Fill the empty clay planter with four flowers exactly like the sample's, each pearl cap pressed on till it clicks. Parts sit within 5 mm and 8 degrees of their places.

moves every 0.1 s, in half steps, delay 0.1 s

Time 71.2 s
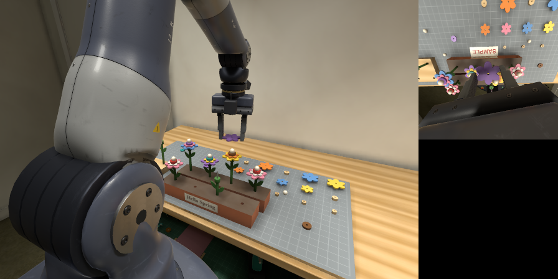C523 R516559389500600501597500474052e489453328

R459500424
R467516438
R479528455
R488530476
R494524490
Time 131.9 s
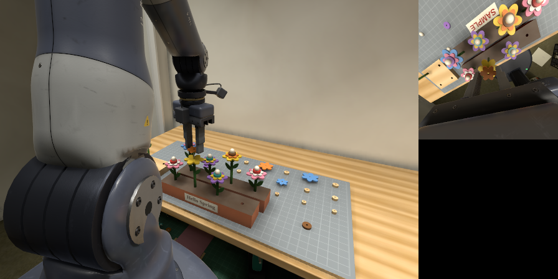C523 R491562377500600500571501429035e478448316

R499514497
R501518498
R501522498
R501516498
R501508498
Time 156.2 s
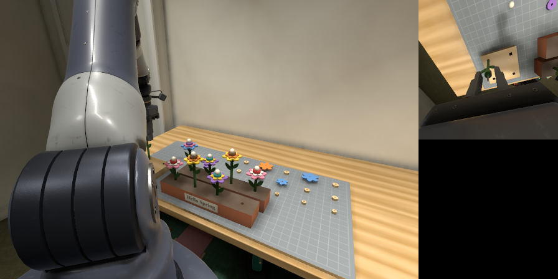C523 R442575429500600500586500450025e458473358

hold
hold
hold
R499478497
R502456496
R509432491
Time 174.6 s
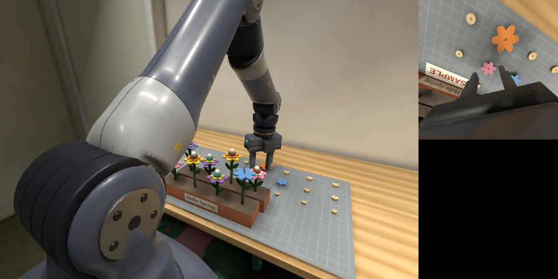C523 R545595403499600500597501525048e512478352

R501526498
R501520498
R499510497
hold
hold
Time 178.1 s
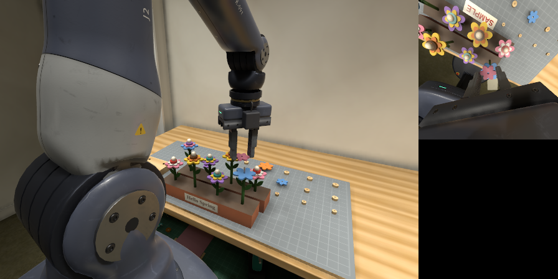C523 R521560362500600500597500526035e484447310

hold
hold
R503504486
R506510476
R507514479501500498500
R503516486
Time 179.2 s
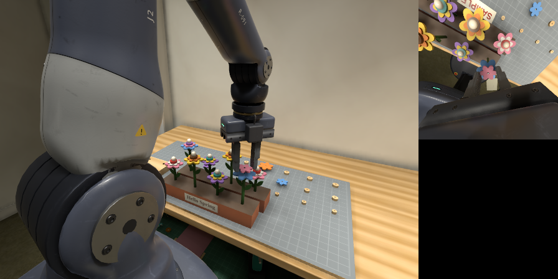C523 R523566358501600500597499526035e486447311

R500508500
R499502497
hold
hold
hold
R500500500500500500510
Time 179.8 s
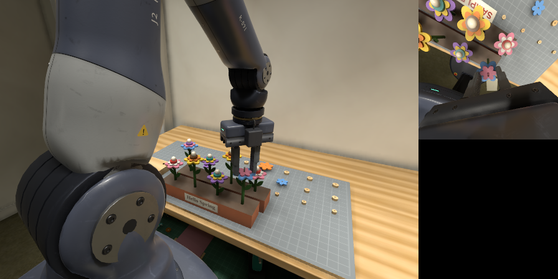C523 R523568358501600500597499526035e487448313

hold
hold
hold
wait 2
R501480498
R498464504500502500488
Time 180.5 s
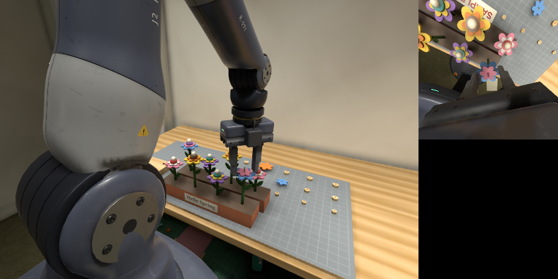C523 R523568358501600500597499526045e488448313

R489460526500506500500
R479468552500510500500
R475478568500520500500
R473486574500530500500
R472492575500534500500
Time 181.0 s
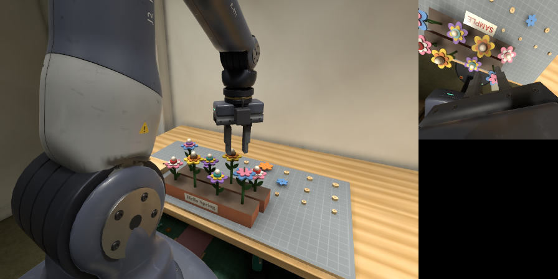C523 R518559370501600500599499514033e484448313

R471498577502534501500
R471504577502536501500
R472506575502534501500
R472512575502534501500
R470518575502534501500
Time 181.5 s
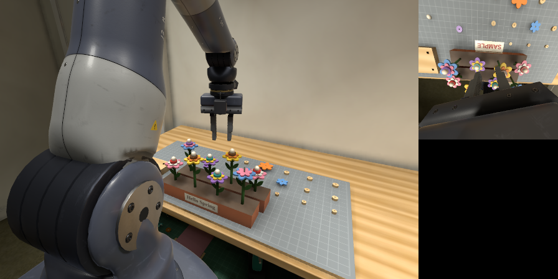C523 R510560392501600500598499480033e485452326

R472524571502534501500
R474530570502534501500
R475540566502534501500
R475546561502536501500
R479554552500534500500
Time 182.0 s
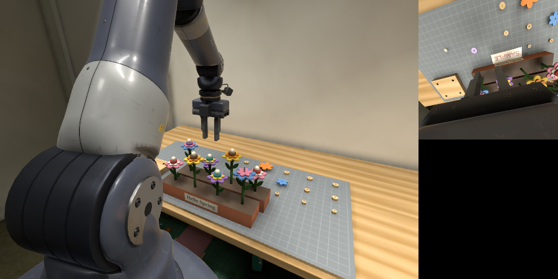C523 R502569411500600500586500449033e485460343

R483562545500534500500
R488568536502534501500
R491572527502532501500
R494566515503522499500
R496556507503512499500
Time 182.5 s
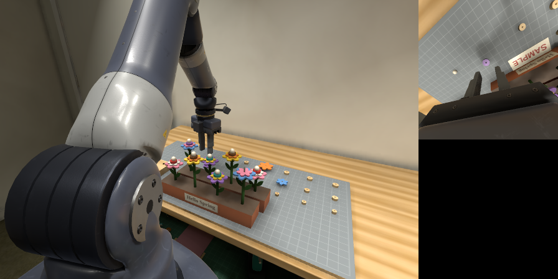C523 R498587422500600499566500425033e486473358

R499542502
R500528500
R499514497
R499502497
hold
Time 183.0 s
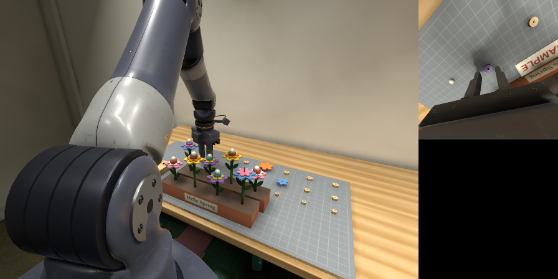C523 R497596423500600500564500423033e486479363

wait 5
R501512498
R501526498
R502528496
R500520496501500503500
R499508497
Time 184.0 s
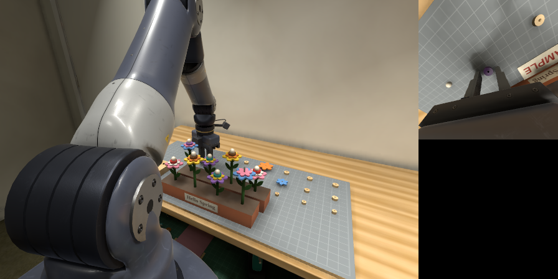C523 R497600423500600500564500423033e487482365

R501502498500500500500
hold
R499498497500500500481
hold
hold
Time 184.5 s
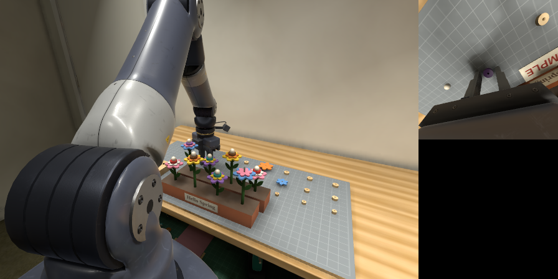C523 R497602423499600500564501423031e487482366

hold
hold
hold
R502480496
R503458495
R506434489500496500500
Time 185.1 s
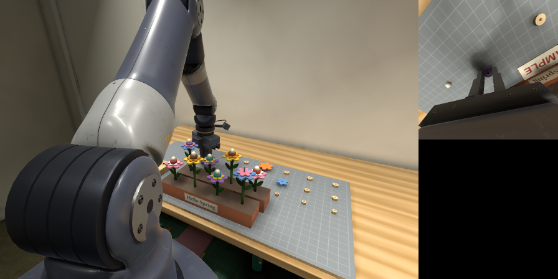C523 R497599423499600500564501423020e487481365

R508418480500492500500
R514412464500490500500
R521410452500488500500
R525416439500486500500
R528424429500486500500
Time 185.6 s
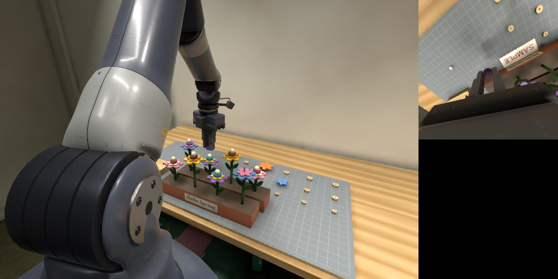C523 R501577415499600501571501429020e486467352

R532432422498486499500
R535442417498486499500
R537452413499488502500
R538458410499488502500
R540466406498486499500
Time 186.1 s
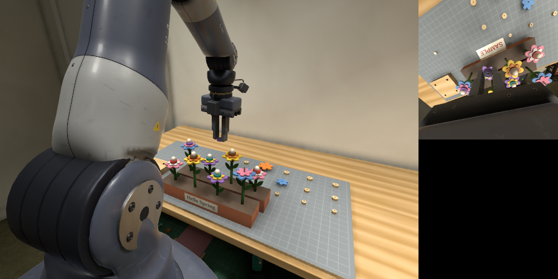C523 R511561393499600501579502439020e487454331

R540474406498486499500
R538484410498488499500
R536492415498490499500
R532502426498492499500
R526510441
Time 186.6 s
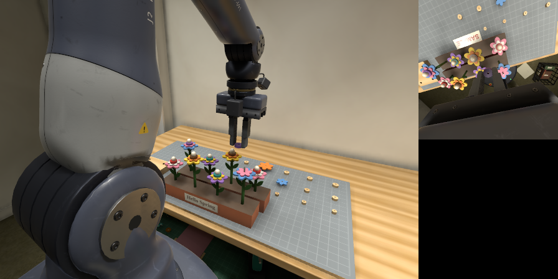C523 R521556368499600501586501449020e485448312

R518516462
R509518478
R505514491
hold
hold
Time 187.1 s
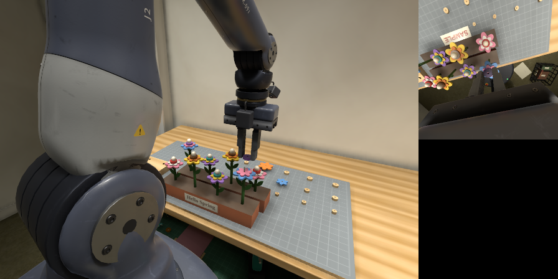C523 R525560361499600500586500449020e485447310

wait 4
R500500500
hold
hold
R494506490
R490510481
R490512484
R494514490
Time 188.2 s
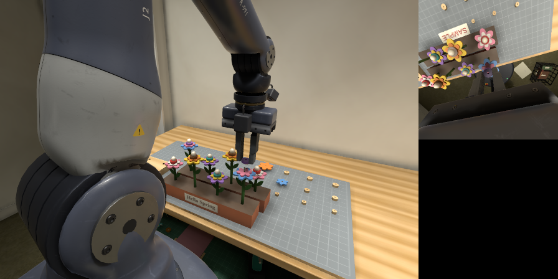C523 R523561359500600500586500449020e485447309

R498516495
R501514498
R501518498
R501520498
R500512500
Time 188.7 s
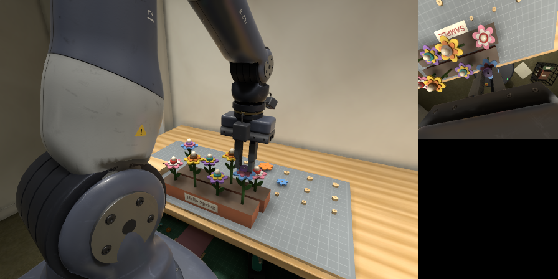C523 R523566358499600500586500449020e486448311

hold
hold
hold
R501500498502500501510
hold
hold
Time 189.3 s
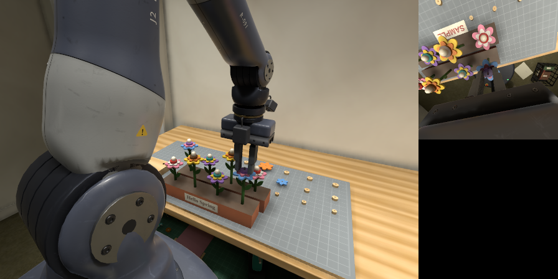C523 R523567358499600501586501449026e487448312

hold
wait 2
R500480500
R498462504500500500495
R488452523
R475454548
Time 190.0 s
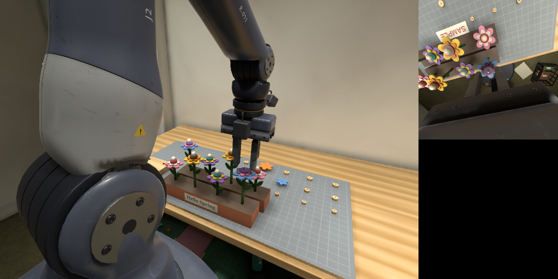C523 R523563358499600501586501449028e485447310

R463470571
R457490586
R454506591500500500500
R455516589
R455522589
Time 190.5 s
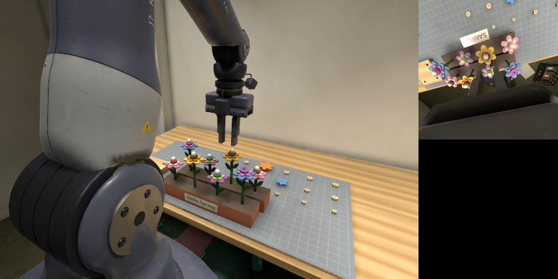C523 R512557378500600500586500449025e484448317

R455526589
R454530587
R455532585
R457536586
R458538584
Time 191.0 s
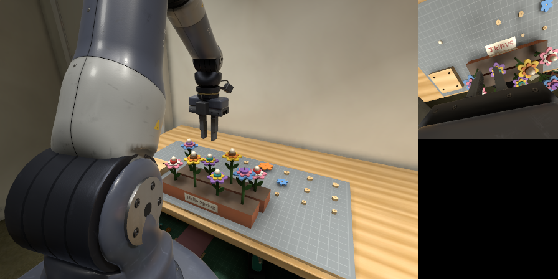C523 R500564402500600500586500449025e483456336

R458542584
R459544582
R460548581
R462552577
R466554570
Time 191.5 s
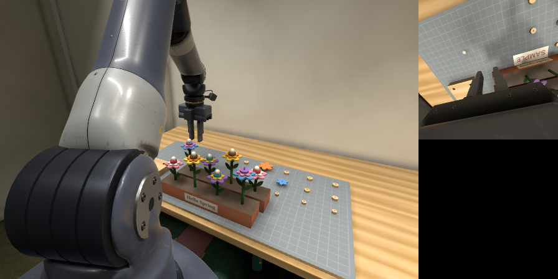C523 R488576426500600500586500449025e480470356

R470554561
R476552546
R483548532
R491538518
R496526507
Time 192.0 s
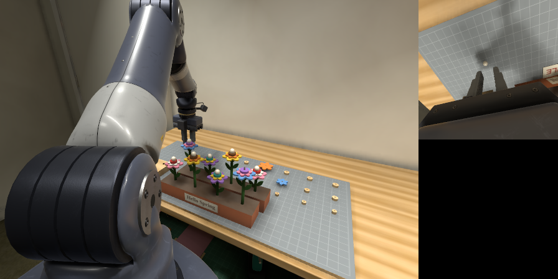C523 R480590441499600500586500449025e477487370

R501512503
R501504498
R502500496500498500500
hold
hold
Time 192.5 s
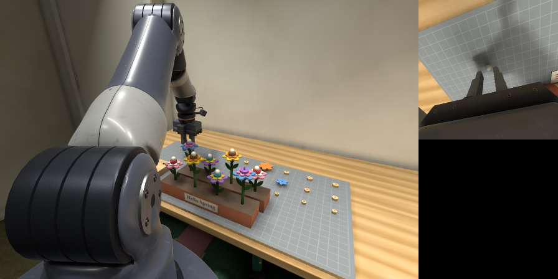C523 R479594443499600500586501450025e477490372

hold
hold
R502496496
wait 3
R499516497
R499532497
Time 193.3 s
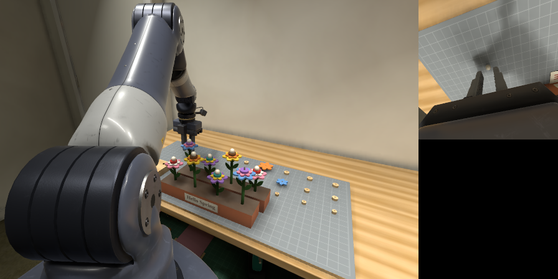C523 R479594443499600500587501450025e477489372

R501532498
R502524496
R502514496
hold
hold
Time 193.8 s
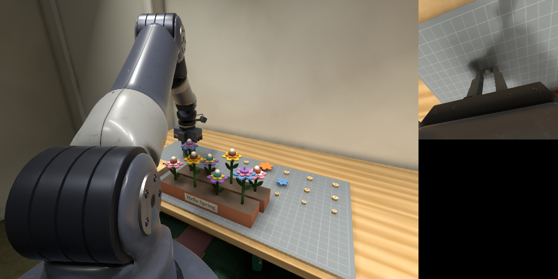C523 R479602442499600500587500450025e477494374

R499496497500500500481
hold
hold
hold
hold
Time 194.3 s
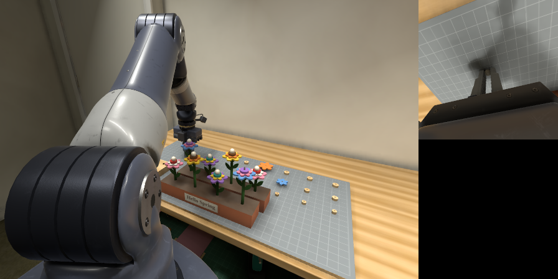C523 R479601443499600500587500450013e477494374

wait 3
R503480495
R506460489
R512442477
R520434463
R528428447
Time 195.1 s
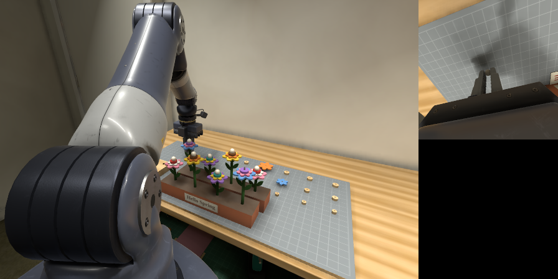C523 R480594440499600500587501450013e477488371

R534432434
R540436428
R540440424
R542446420
R543452419
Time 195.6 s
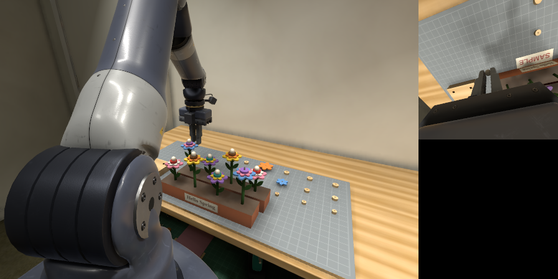C523 R490576423499600501587501450013e481469355

R544454417
R544456417
R546460416
R547462414
R547466414
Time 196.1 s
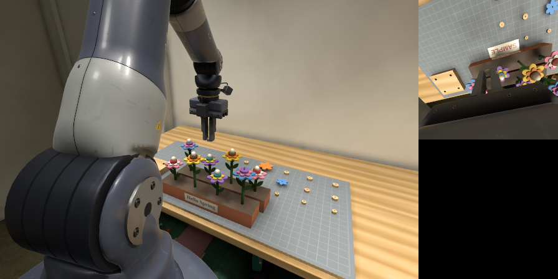C523 R502564401499600500587501450013e484456335

R546468411
R546472413
R548476412
R546484416
R541492422
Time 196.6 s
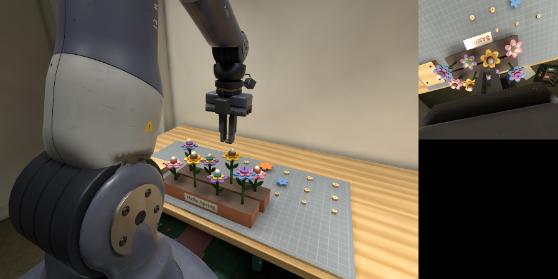C523 R515556377499600501587501450013e484448316

R534502434
R530510448
R519516467
R509520482
hold
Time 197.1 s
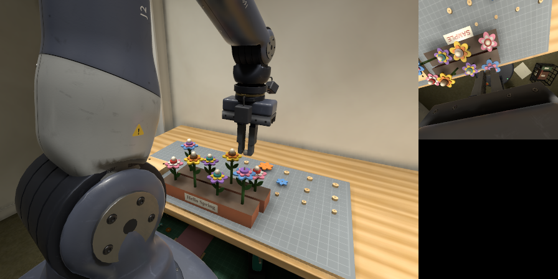C523 R524557361499600500587501450013e484447309

R501504498
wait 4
R500500500
R499500502
hold
R500500500
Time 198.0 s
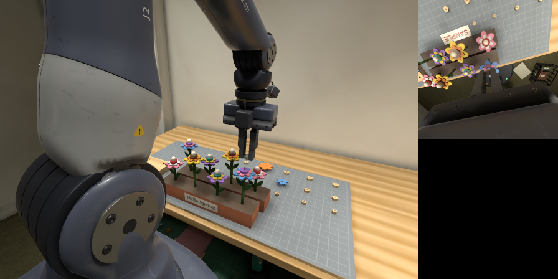C523 R524559361500600500587500450013e485447309

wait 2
R496506491
R491512482
R492514485
R496514491
R499514497
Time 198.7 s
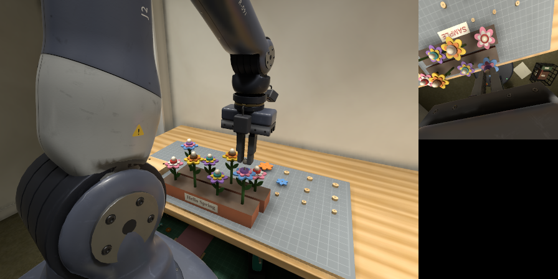C523 R523562358500600500587500450013e485447309

R501514498
R501510498
R500506500
R500504500
hold
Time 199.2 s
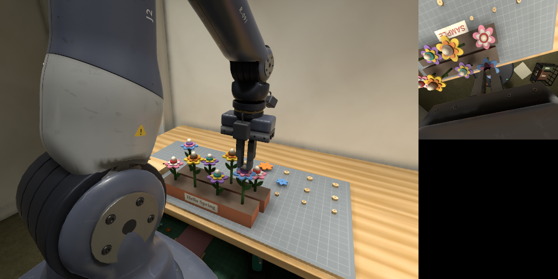C523 R523565358500600500587500450013e486447311

hold
R501506498
R500512500
R498516499
R499518497
hold
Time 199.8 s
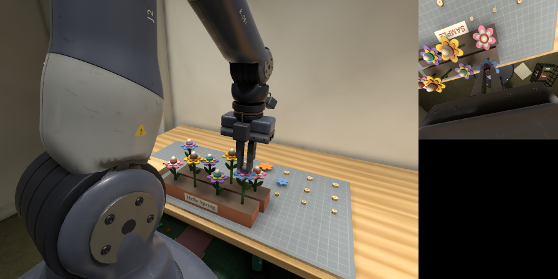C523 R523566358500600500587500450013e487448311

R499512497
R499504497
R499498497
R498492499
R500488500
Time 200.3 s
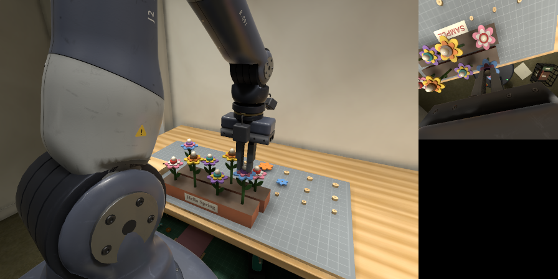C523 R523566358500600500587500450013e486448311

R500490500
hold
hold
R501500498
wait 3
R500506500
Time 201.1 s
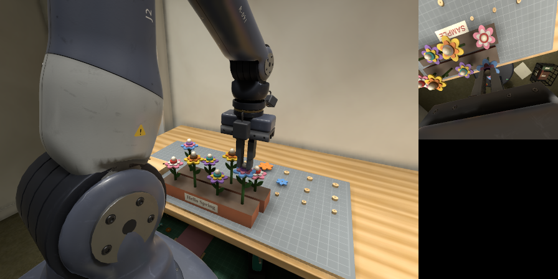C523 R523564358500600500587500450013e486447310

R500510500500500500510
R501508498500500500509
R499502497
hold
hold
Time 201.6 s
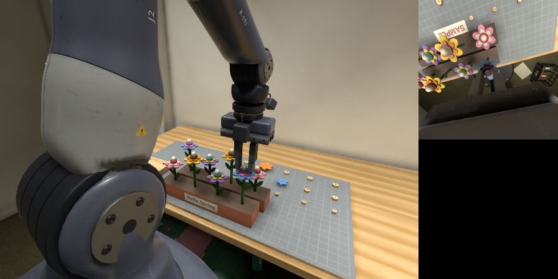C523 R523566358500600500587500450022e487448311

hold
hold
R500484500
R502466501500500500538
R505448507
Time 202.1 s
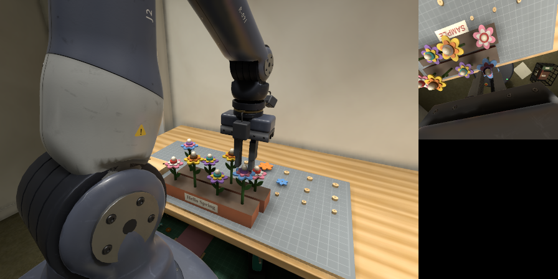C523 R523563358500600500587500450022e486447310

R511438517
R518438530
R523446537
R525458538
R523470534
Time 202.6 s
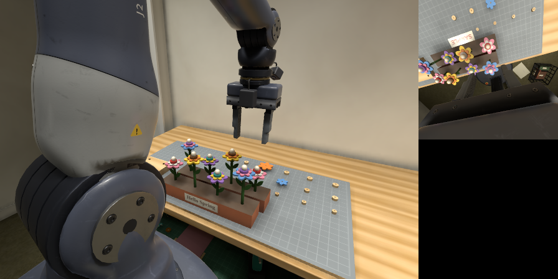C523 R527548365500600500587500450060e483446307

R517480527
R510486519
R506492510
hold
hold
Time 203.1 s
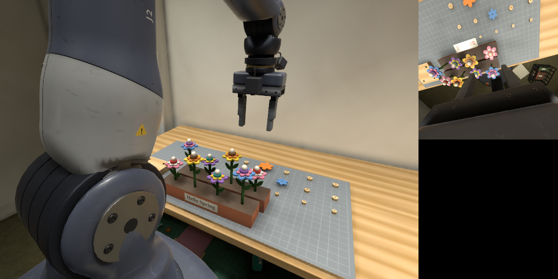C523 R530544371499600500587500450060e486447311

hold
hold
hold
hold
hold
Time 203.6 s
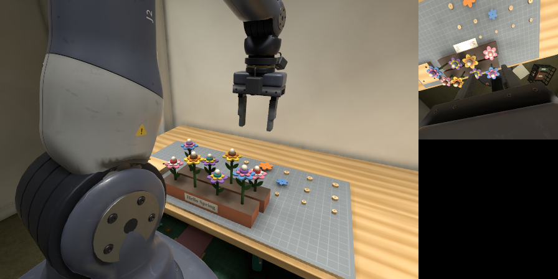C523 R530544371500600500587500450060e486447311

hold
hold
hold
hold
hold
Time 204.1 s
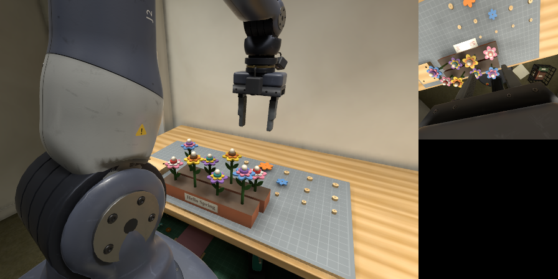C523 R530544371500600500587500450060e486447311

done
